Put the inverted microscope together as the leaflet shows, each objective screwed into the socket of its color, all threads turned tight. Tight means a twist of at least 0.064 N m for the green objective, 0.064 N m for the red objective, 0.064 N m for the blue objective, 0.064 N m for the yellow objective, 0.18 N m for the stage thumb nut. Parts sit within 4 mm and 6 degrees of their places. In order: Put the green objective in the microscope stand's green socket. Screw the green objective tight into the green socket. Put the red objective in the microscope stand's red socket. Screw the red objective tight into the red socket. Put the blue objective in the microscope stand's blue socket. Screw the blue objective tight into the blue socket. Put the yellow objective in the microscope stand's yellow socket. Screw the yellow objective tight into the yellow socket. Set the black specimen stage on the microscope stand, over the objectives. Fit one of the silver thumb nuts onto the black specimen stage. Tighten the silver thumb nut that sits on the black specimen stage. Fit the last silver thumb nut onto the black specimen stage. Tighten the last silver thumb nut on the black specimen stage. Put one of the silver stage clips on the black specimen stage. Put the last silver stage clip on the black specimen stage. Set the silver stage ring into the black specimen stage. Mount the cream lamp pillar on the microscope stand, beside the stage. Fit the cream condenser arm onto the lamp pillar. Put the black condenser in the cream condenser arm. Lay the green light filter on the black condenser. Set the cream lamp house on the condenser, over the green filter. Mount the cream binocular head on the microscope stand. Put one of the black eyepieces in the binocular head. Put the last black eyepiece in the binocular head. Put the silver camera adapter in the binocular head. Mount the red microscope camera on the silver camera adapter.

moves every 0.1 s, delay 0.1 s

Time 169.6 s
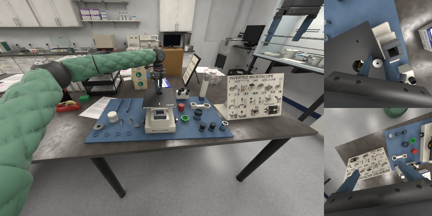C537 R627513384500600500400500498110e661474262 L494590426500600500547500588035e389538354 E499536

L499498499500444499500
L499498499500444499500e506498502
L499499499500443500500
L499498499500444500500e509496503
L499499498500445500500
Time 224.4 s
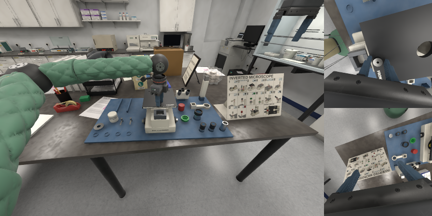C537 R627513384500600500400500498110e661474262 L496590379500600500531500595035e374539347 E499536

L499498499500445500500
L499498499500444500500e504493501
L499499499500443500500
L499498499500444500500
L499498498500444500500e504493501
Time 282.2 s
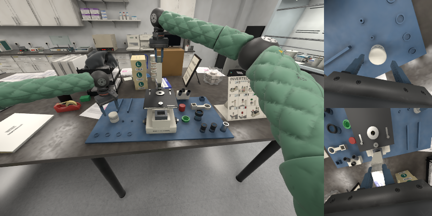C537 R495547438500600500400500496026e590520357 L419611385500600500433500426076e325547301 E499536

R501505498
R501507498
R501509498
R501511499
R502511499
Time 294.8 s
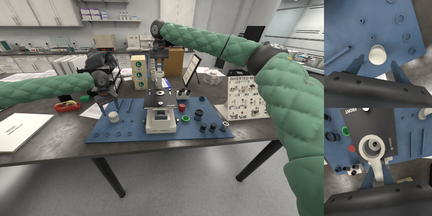C537 R496559425500600500400500496027e601525356 L419610385500600500433500426076e325547301 E499536

hold
R501496498
R501492498
R502485498
R502478497
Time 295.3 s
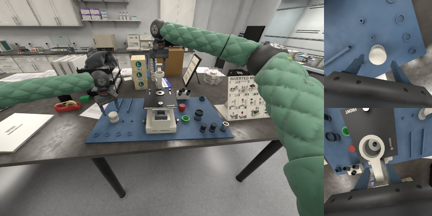C537 R496557425501600500400501496047e600524356 L419610385500600500433500426076e325547301 E499536

R507475494500500500528
R515478491
R528486485e519498493
R540498479e533504489
R546510475e542513486
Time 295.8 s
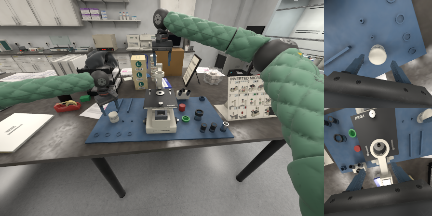C537 R504548420501600500400501496075e611521351 L419610385500600500433500426076e325547301 E499536

R548522474e542519486
R546531475e543523484
R541539478e539526484
R540545479e538529483
R538545479e535528482
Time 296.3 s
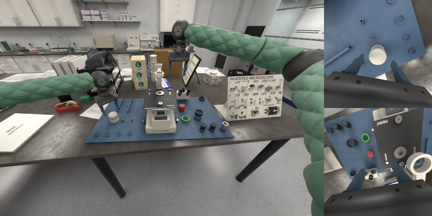C537 R525562409500600501400500496075e631529343 L419610385500600500433500426076e324547301 E499536

R539548478e535528480
R538548479e533528479
R538546480e531527478
R537546480e529526477
R537546480e529526475
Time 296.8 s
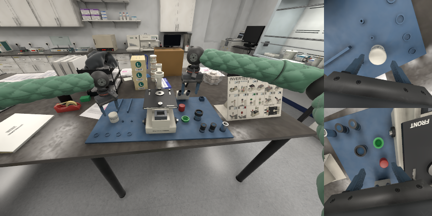C537 R547590398500600501400500496075e654545327 L418611385500600500433500426076e324547301 E499536

R534542481e524522477
R528533485e517517482
R520525489e511513488 Le503500505
R511514492
R504504496500500501500
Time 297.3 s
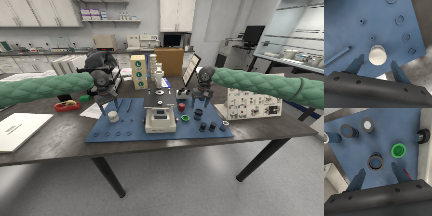C537 R560607390501600500400501496075e663551317 L418610385500600500433500426076e324547301 E499536

hold
hold
hold
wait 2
R501498500
hold
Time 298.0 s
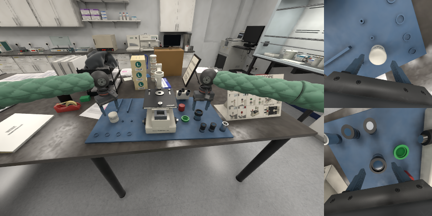C537 R562609390500600500400500496075e665553316 L418610386500600500433500426076e324547301 E499536

hold
R500499499
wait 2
R500501499
R500503499
R500507499
R500511499
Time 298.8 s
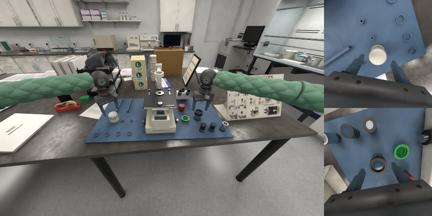C537 R562610390500600500400500496075e665553316 L418610386500600500433500426076e324547301 E499536

R500513499
R500512499
R500509499
R500506499500500500460
R500503499500500500460
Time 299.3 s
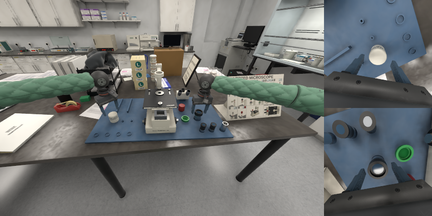C537 R561617390500600500400500496075e664556316 L418610386500600500433500426076e324547301 E499536

R500500499500500500460
R501499498500500500460
R501498498500500500490
R500498499500500500490
R500498499500500500490
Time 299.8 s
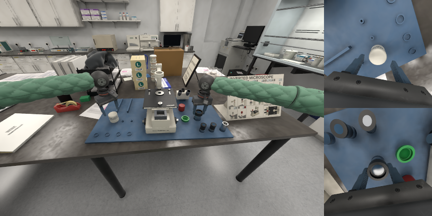C537 R561618390500600500400500496054e664557316 L418610386500600500433500426076e324547301 E499536

R500495499
R500490499
R499481500
R496473500e493489508 Le503502505
R489464502e487485514
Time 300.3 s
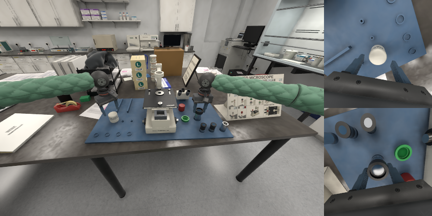C537 R561613390500600500400500496054e664555316 L418610385500600500433500426076e324547301 E499536

R482458505e484484518
R473452508e478482524
R468452509e472481528
R464450510501500500500e469480529
R464449510
